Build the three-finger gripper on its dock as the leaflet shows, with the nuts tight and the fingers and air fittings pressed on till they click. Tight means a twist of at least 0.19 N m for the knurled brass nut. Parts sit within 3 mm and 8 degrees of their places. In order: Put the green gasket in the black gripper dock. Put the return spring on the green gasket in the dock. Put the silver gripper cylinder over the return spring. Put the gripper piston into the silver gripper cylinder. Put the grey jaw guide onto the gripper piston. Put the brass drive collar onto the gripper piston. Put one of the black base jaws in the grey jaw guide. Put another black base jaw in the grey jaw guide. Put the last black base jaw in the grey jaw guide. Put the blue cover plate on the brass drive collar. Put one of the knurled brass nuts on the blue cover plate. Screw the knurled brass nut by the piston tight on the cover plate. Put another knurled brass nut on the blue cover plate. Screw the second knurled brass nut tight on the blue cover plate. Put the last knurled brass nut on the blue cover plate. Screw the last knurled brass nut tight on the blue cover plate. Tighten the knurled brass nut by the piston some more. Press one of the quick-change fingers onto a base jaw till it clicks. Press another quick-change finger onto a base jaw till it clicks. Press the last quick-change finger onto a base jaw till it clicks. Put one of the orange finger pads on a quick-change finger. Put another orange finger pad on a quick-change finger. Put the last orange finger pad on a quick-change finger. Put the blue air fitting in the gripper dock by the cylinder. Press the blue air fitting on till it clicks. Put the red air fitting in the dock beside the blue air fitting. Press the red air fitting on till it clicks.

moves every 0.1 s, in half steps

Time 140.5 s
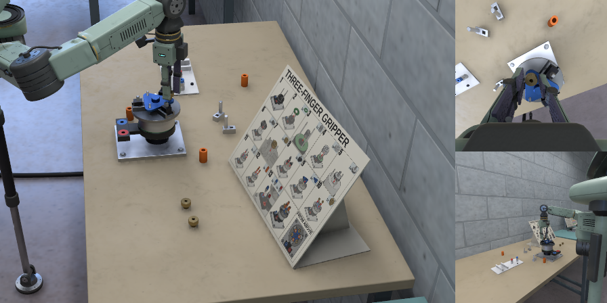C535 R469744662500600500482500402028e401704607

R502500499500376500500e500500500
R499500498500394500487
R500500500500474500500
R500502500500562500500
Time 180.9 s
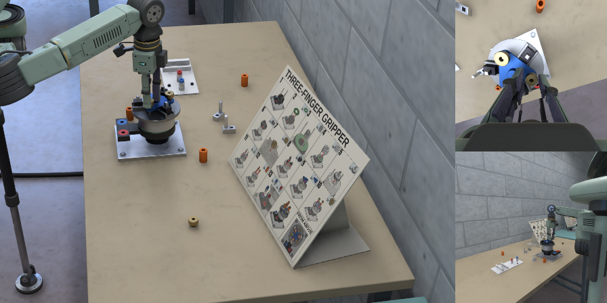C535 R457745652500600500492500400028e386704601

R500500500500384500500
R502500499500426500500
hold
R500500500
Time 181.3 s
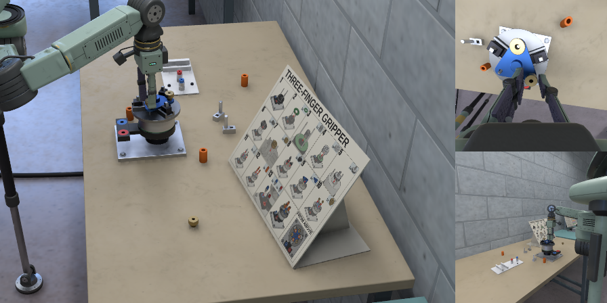C535 R457745652500600500535500406028e387707600

hold
R500500500500508500487
R500500500500548500500e489474505
R500500500500592500500
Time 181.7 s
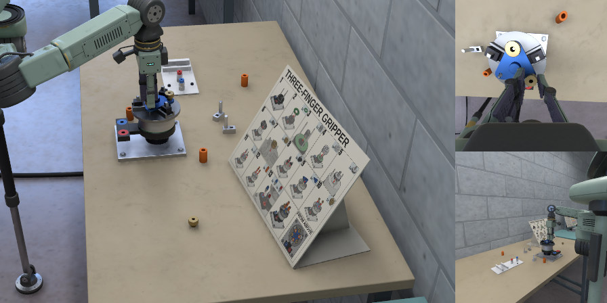C535 R458745652500600500514500401023e386705600

R498500501500618500500
R498500501500622500500
R497500503500624500491e485460511
R497500503500622500500e492476508
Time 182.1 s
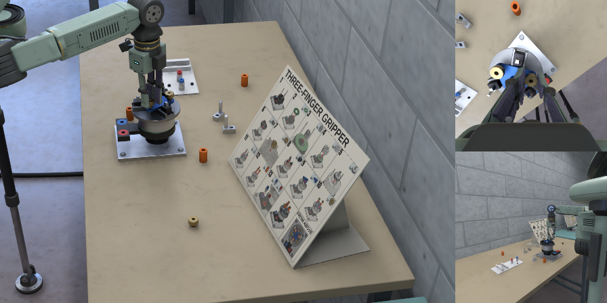C535 R457745652501600500434500425022e382696603

R497500503501622502500e501496502
R499500503501622502500e501498502
R499500503500624500500e502504499
R499500503500622500500e500500500
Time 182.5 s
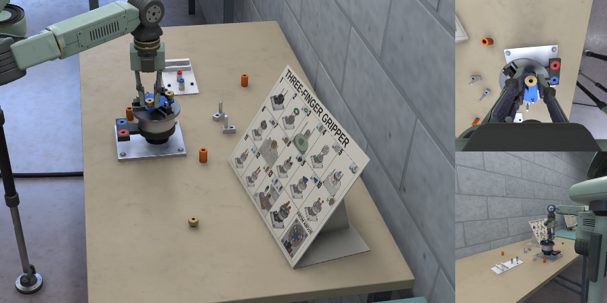C535 R457745652500600500400500501022e382695603

R500500504500624500500e502502499
R500500504500624500500e502502499
R500500504500624500500e500500500
R500500504502622499500e501506497
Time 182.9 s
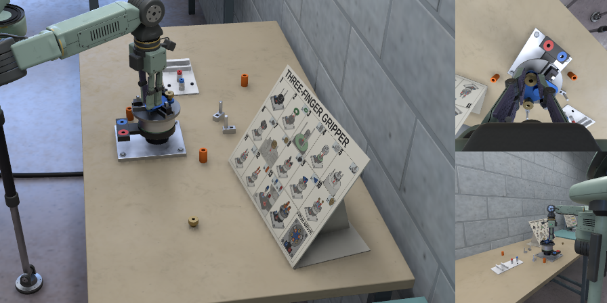C535 R457745652500600500437500577022e382695603

R501500502502622499500e500500500
R501500502500622500500e502502499
R501500502500624500500e502502499
R501500502500622500500e502502499
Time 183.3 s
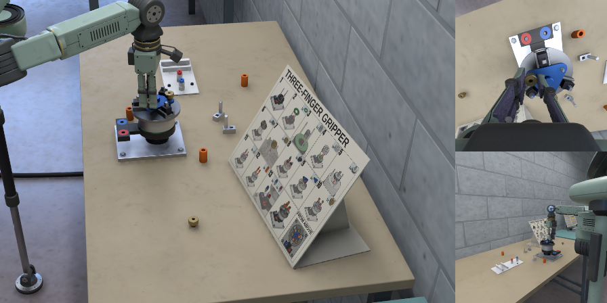C535 R457745652500600500518500598022e382695603

R501500502500620500500e502504499
R501500502500622500500e501498502
R501500502500624500500e502504499
R501500502500622500500e500500500
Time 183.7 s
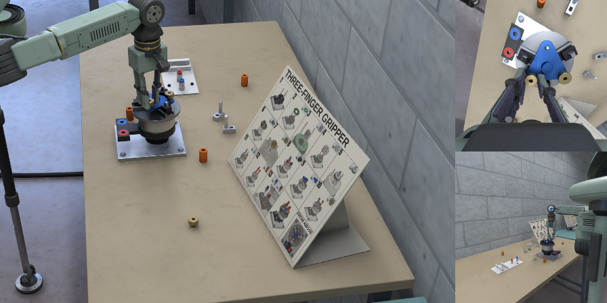C535 R457745652500600500587500550022e382695603

R501500502500622500500e502502499
R501500502500620500500e499492503
R501500502500624500500e498496501
R500500500500608500510
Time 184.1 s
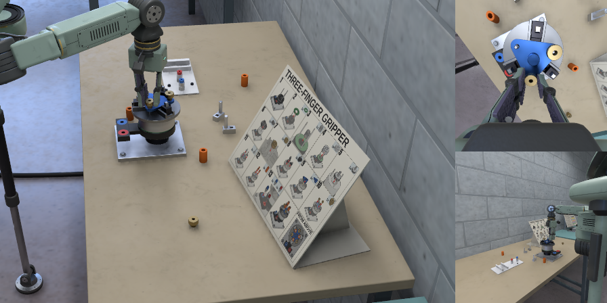C535 R457745652500600500595500468022e382695603

R501500502500528500506e502504499
R500498500500438500500
R500500500500386500500
R500500500500374500500
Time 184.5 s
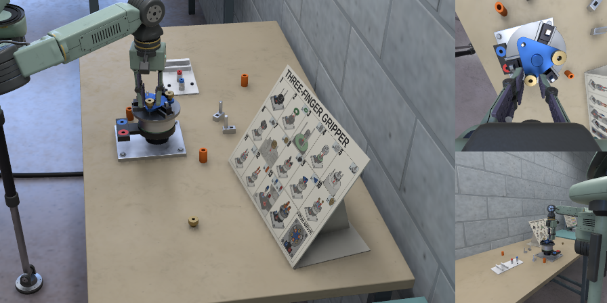C535 R457745652500600500600500508028e384699602

R499500503500374500500e516538491
R500500500500374500500e509520496
R500502500498374501500e500498500
R500500500498374501500e500498500
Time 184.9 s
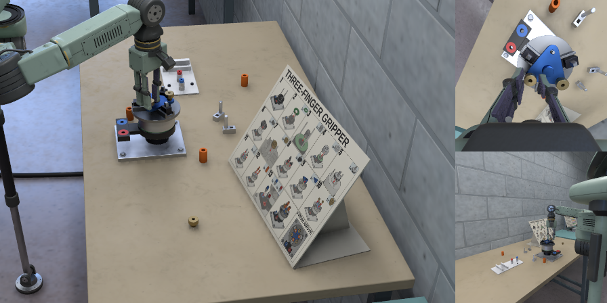C535 R457745652500600500556500583028e386703601

R498500501500374500500e498496501
R500500500500378500500e501508497
R499500498500378500500e497500499
R500500500500378500500e499504498
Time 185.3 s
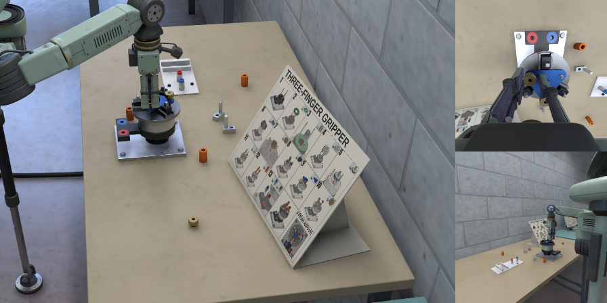C535 R457745652500600500473500596028e386704601

R500500500500374500500e496492502
R500500500500376500500e502504499
R500500500500376500500e498496501
R500500500500376500500e500500500
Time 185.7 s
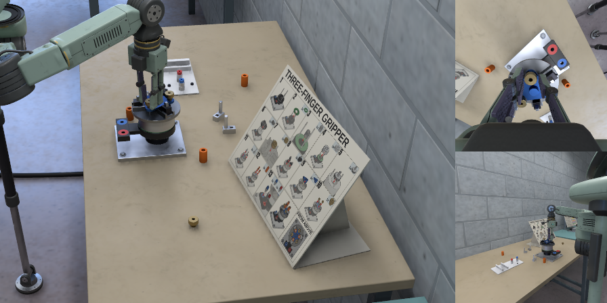C535 R457745652500600500409500540028e386704601

R499500498500374500500e496494502
R500500500500376500500e502504499
R500500500500374500500e500500500
R500500500500376500500e502504499
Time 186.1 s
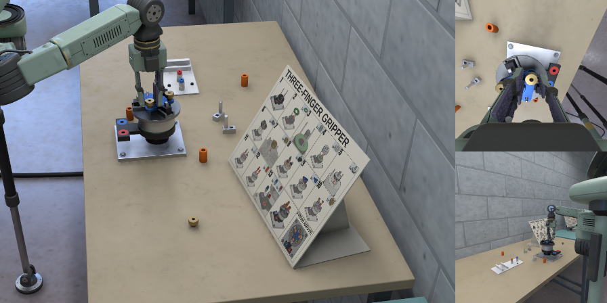C535 R457745652500600500410500456028e386704601

R499500498498376501500e500500500
R500500500500374500500e499494503
R500500500500374500500e500500500
R500500500500376500500e504510498
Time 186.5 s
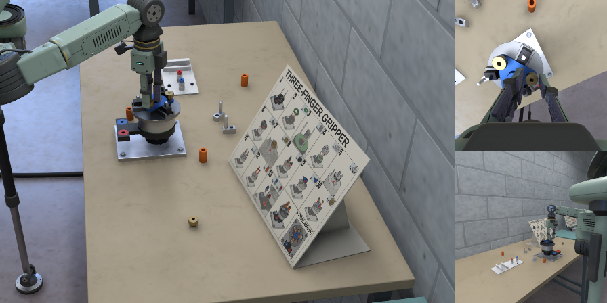C535 R457745652500600500477500403028e385703601

R500500500500374500500e504506498
R502500499500390500487
R500500500500470500500e498494501
R500502500500560500500
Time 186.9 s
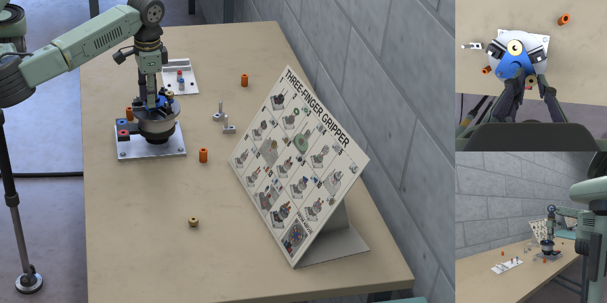C535 R458745652500600500522500402023e386705600

R498500501500610500500
R498500501500622500500
R499500503500624500500
R499500503500626500492e491474508
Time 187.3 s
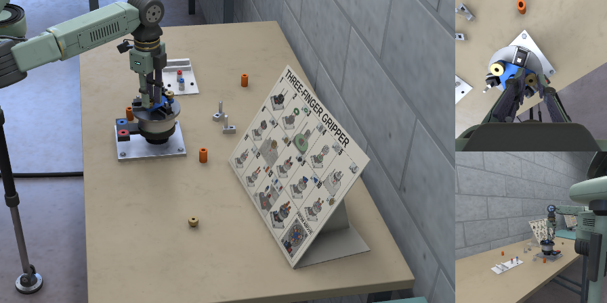C535 R457745652500600500442500419022e382696603

R499500503500624500500e500500500
R499500503501624502500e502502499
R499500503502622499500e502504499
R499500503500622500500e497492503
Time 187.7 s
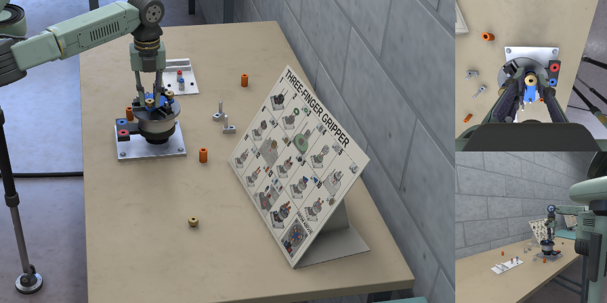C535 R457745652500600500400500491022e382695603

R499500503500624500500e500500500
R499500503500622500500e500498500
R499500503500622500500e502502499
R499500503500620500500e502502499
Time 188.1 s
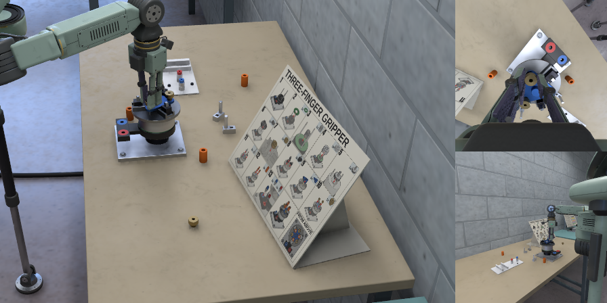C535 R457745652500600500428500570022e382695603

R499500503500624500500e501498502
R499500503500622500500e502504499
R501500502500620500500e500500500
R501500502500624500500e502504499
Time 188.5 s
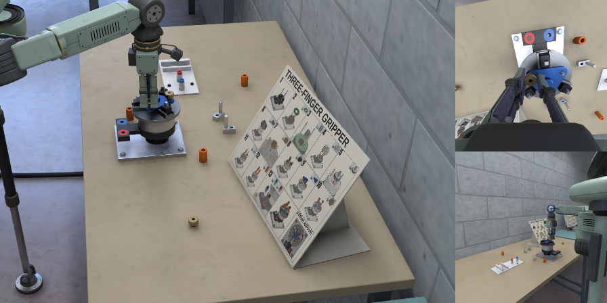C535 R457745652500600500507500600022e382695603

R501500502500622500500e499502498
R501500502500622500500e500500500
R501500502499622498500e502502499
R501500502500620500500e498498501
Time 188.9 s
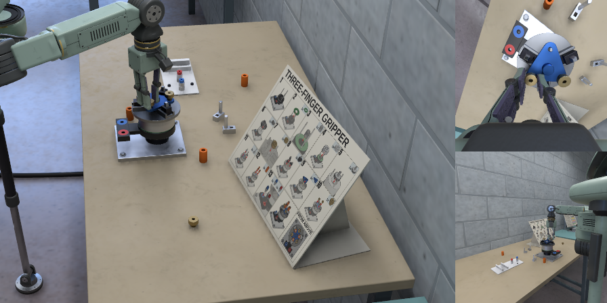C535 R457745652500600500580500561022e382695603

R499500503500622500500e502504499
R499500503500624500500e499492503
R499500503500624500500e500498500
R499500503502616499500e497490503
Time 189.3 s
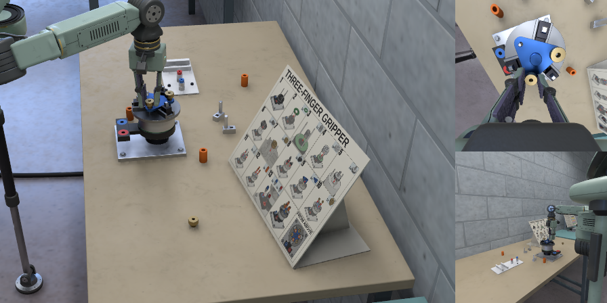C535 R457745652500600499598500479023e382695603

R501500502500574500500
R501500502501532502500
hold
hold
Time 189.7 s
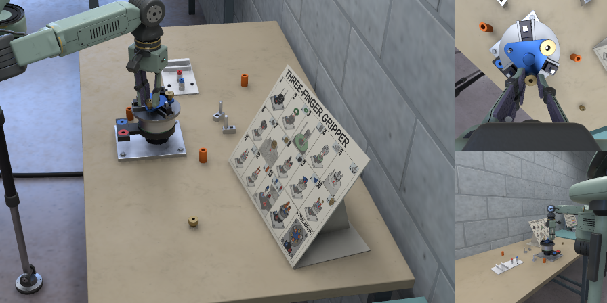C535 R457745652500600500590500457022e382693604

R499498503502516499500
R499498503500528500500
R499500503500522500500
hold
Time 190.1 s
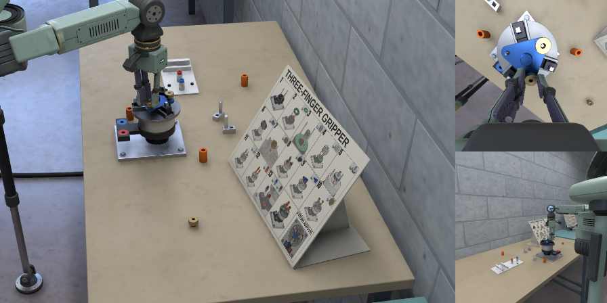C535 R457745652500600499584500446022e381691604

hold
hold
R499502503502500499510
R499502503502500499508
hold
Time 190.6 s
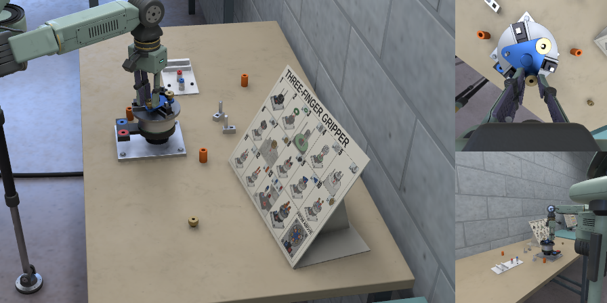C535 R457745652500600500584500446027e381691604

hold
hold
hold
hold
R499492498
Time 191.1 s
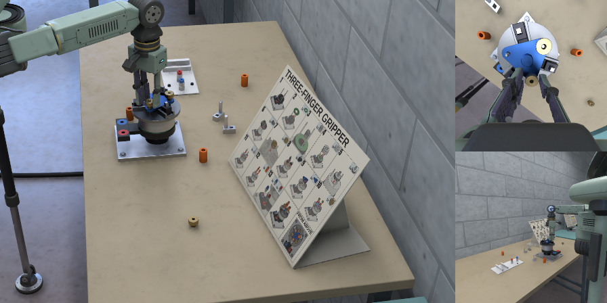C535 R457745652500600500584500446030e381692604

R500484500
R500474500
R502470499500498500500
R504468485498482501500
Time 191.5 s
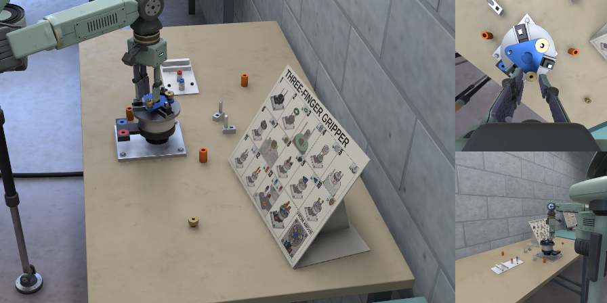C535 R457740652500600500585500447030e380690605

R513472469498464501514
R522486445500446500500
R531502426500436500500e511550480
R536514411500430500500
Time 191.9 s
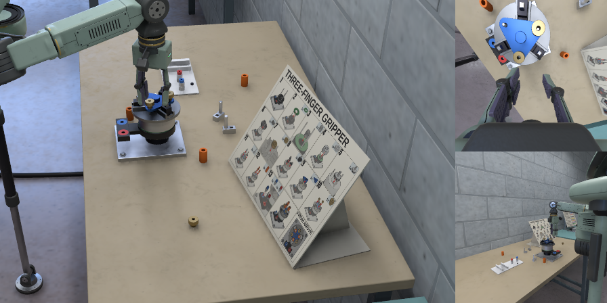C535 R462738639500600500599500483044e382695603

R537518408500426500500
R538520406498424501500
R538522406498424501500e514522496
R540522405499422498500e509508501
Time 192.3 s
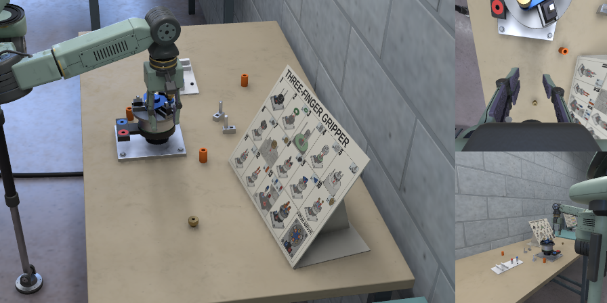C535 R470742620499600501593501536044e385703601

R539522403499422498500
R538520406497424499500
R540522405497424499500
R540522405499424498500
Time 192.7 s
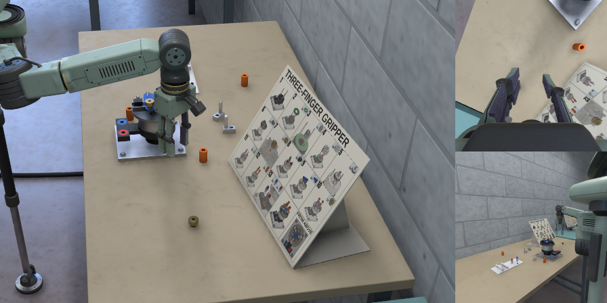C535 R478746601499600501562500579044e390707601

R538522406499424498500
R538526406497422497500
R538536410497424497500
R533552419497424499500
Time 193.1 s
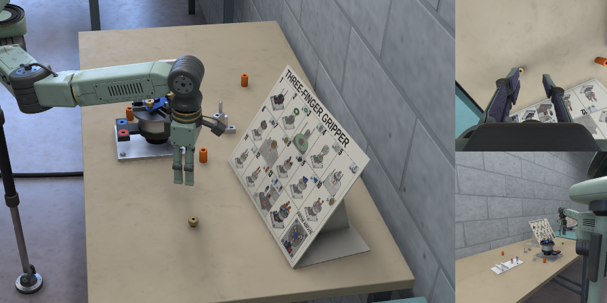C535 R485752582499600501512499599044e399711604

R527568436497426499500
R517574462497432499500
R508570483497444499500
R505556496499458498500
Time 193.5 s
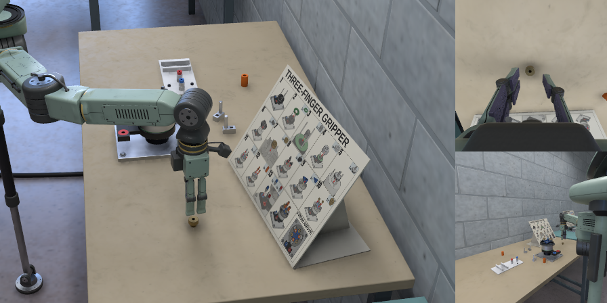C535 R488767575499600501467499595044e405718606

R501540497499470498500
R500526500499480498500
R500512500499490498500
hold
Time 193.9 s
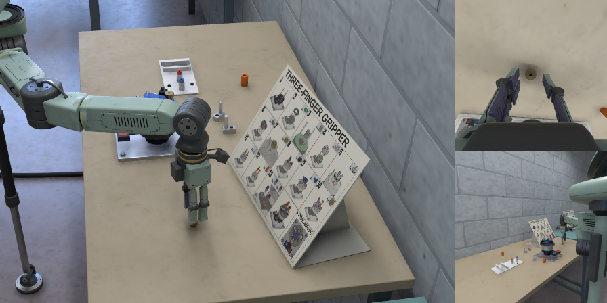C535 R488771575500600500456500590044e403721605

R500502500
hold
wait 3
R500512500
R500522500
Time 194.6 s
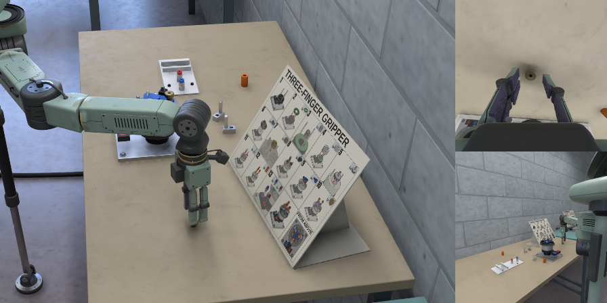C535 R488773575500600500456500590044e403722604

R500528500
R502522499
R500514500
R500508500
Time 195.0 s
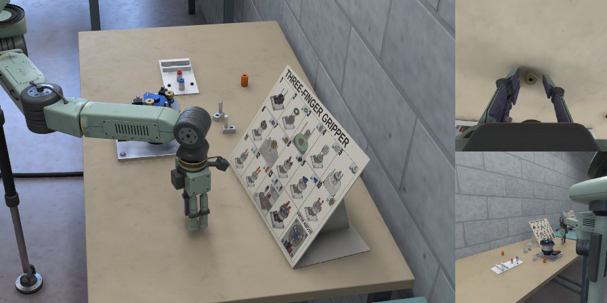C535 R488777575500600500456500590044e403724604

hold
hold
R500500500498500501471
hold
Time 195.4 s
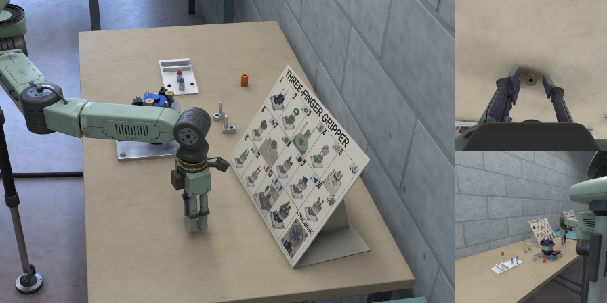C535 R488777575500600500456500590042e403724604

hold
hold
hold
hold
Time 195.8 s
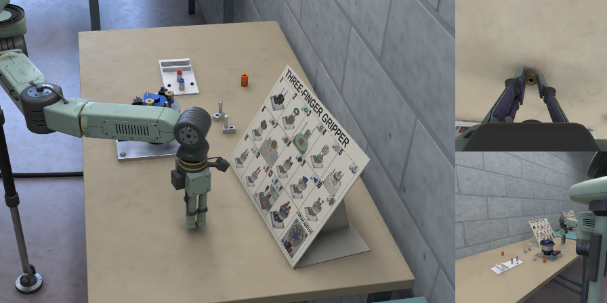C535 R488777575500600499456500590022e403724604

hold
hold
R500500500500500500490
hold
hold
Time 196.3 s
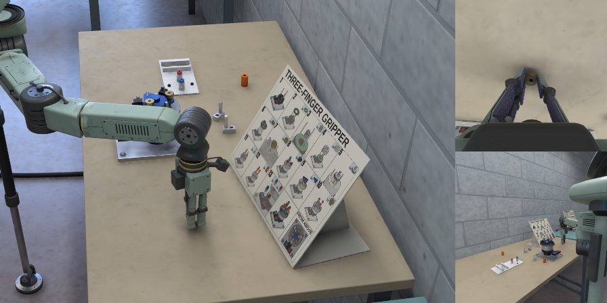C535 R488777575500600499456500590022e403724604

hold
hold
R500478500500496500500
R500454500500488500500
R499426503500466500500
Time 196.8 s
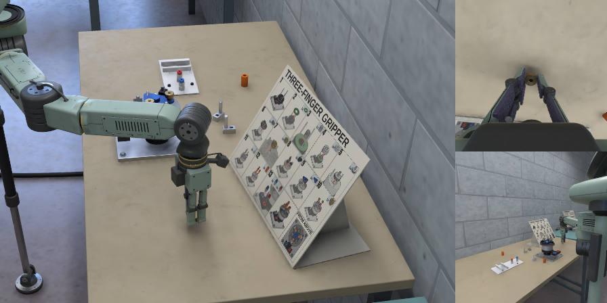C535 R488773575500600499453500588022e403722604

R497410508500444500500
R488404533500426500500
R478414560501420502500
R471428584501416502500
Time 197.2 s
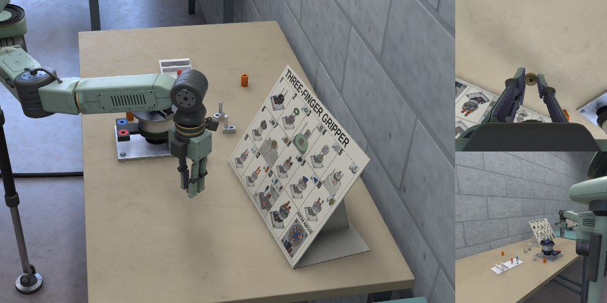C535 R486755581500600499418501558022e400713604

R465446597501418502500e449460487
R460462606503418501500e451466486
R459468609503418503500
R460470610503416503500e464472496
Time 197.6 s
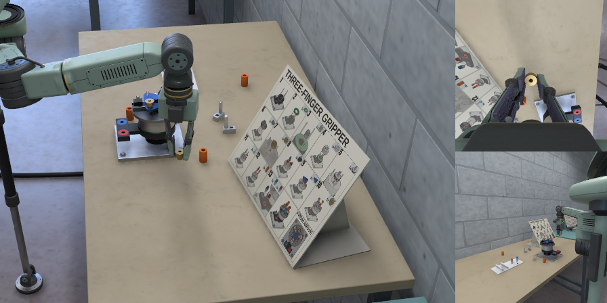C535 R478746602501600499400501503022e390707602

R461472612501416502500e470468500
R458470611503418501500e478476500
R460472610503418503500e489490500
R460472610503416503500
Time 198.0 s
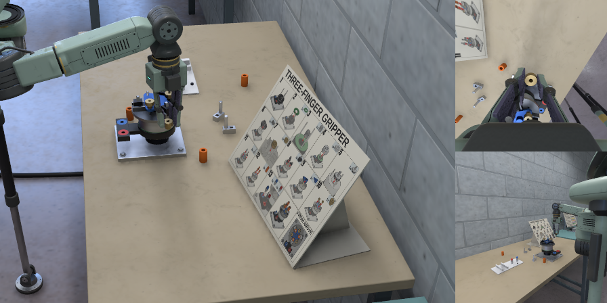C535 R470740624500600499416500447022e386701602

R460472610501418502500
R460470610501418502500
R460470610501416502500e516482513
R461476612503416501500e516470517
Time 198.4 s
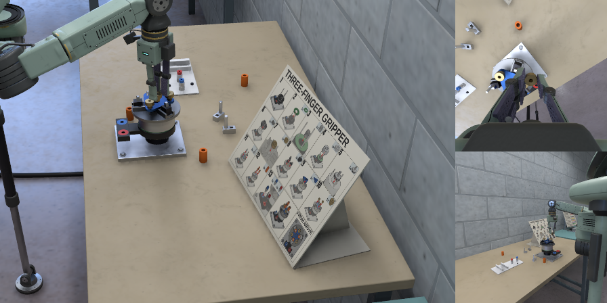C535 R462734646500600499459499409022e388700603

R460482610503420501500e524482516
R465500596503428501500e533506510
R476522571501440502500e535524505
R487536540501454502500e523530499
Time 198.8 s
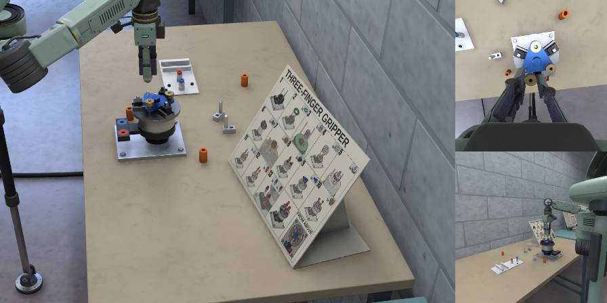C535 R455733665500600499510499400022e393699605

R494536518503466501500e513530495
R499526503503480501500
R500516500500490500500
R500506500500496500500
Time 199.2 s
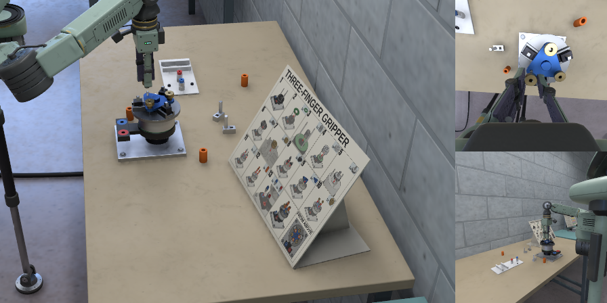C535 R454739667500600500526500404022e395703604

hold
hold
hold
R502504499500482500500e500500500
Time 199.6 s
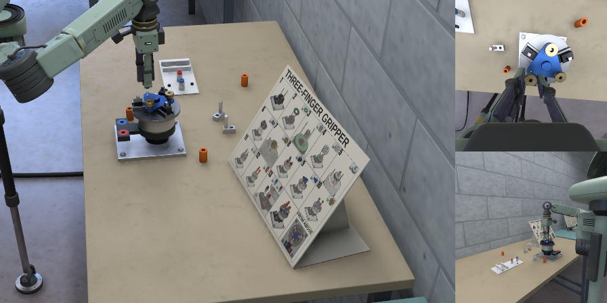C535 R454739667500600500527500404022e395704604

R502508499500464500500e494490501
R502510499500454500500e496496500
R500510500500456500500e501508497
R500510500500472500500
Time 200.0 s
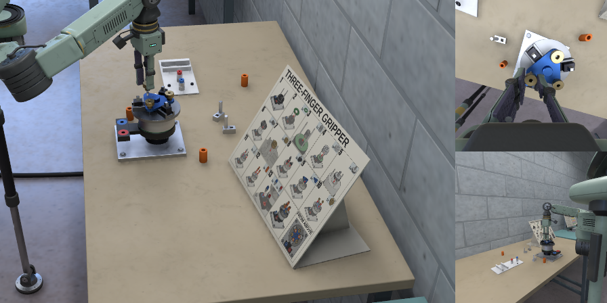C535 R455741667500600500553500415022e395704604

R500510500
R500510500
R500512500500500500500
R500512500
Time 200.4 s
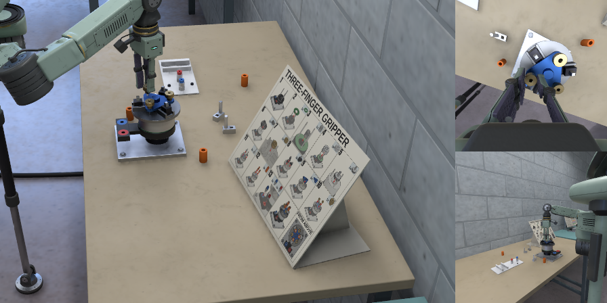C535 R455743667500600500557500418022e395705604

R500510500
hold
hold
R500506500500548500500
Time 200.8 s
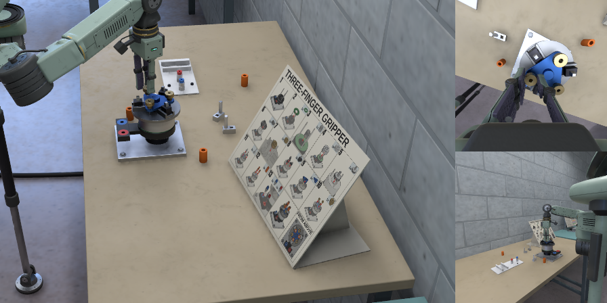C535 R455744667500600500555500416022e395705604

R498504501500596500500
R498504501500620500500e471448508
R498504501500626500500
R498504501500624500500e485472506
